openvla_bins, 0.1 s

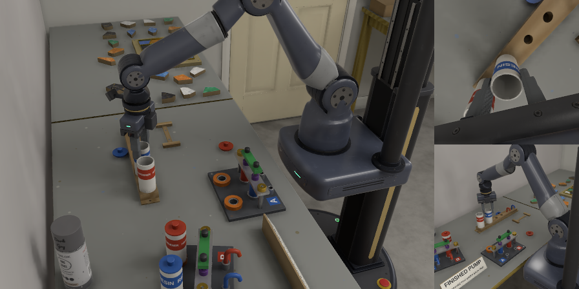R -199 12 1210, -2 82 58, 29 -55 79, 42. Base. Camera 808, 2 -82 -57

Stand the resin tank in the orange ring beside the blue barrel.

128 125 125 128 128 128 75 128 128 128
